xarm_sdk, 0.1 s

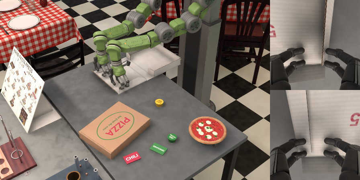R 621 -92 3, 1 -3 -100, 1 100 -3, 43, tips 18 -29 130, 18 30 131, -18 30 131, -18 -30 131. L 618 99 13, 0 14 -99, 0 99 14, 51, tips 19 33 131, 18 -34 132, -18 -33 131, -18 33 130. Base. Camera 1422 1418 1241, -44 -64 -63, -81 59 -3
right.set_servo_cartesian([620.9, -92.2, 3.3, -178.2, 0.5, 179.6])
right.set_gripper_position(292)
right.move_thumb(18.2, -28.9, 130.5)
right.move_index(18.4, 30.5, 130.8)
right.move_middle(-18.4, 30.1, 130.7)
right.move_ring(-18.4, -30.1, 130.7)
left.set_servo_cartesian([618.3, 99.3, 12.9, 172.1, 0.0, 180.0])
left.set_gripper_position(343)
left.move_thumb(18.7, 33.1, 131.4)
left.move_index(18.4, -33.8, 132.3)
left.move_middle(-18.4, -33.0, 131.5)
left.move_ring(-18.4, 32.9, 130.4)
base.move(0.0, 0.0, 0.0)

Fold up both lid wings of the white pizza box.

right.set_servo_cartesian([617.6, -90.4, -5.9, -179.0, -0.2, 179.7])
right.set_gripper_position(291)
right.move_thumb(17.9, -28.7, 132.3)
right.move_index(18.4, 29.4, 130.8)
right.move_middle(-18.4, 29.9, 130.3)
right.move_ring(-18.4, -28.1, 132.9)
left.set_servo_cartesian([618.5, 97.0, 13.4, 172.7, 0.1, 179.9])
left.set_gripper_position(280)
left.move_thumb(18.7, 27.6, 130.6)
left.move_index(18.4, -31.0, 131.2)
left.move_middle(-18.4, -30.3, 130.8)
left.move_ring(-18.4, 25.5, 128.5)
base.move(-0.2, -0.1, 0.0)
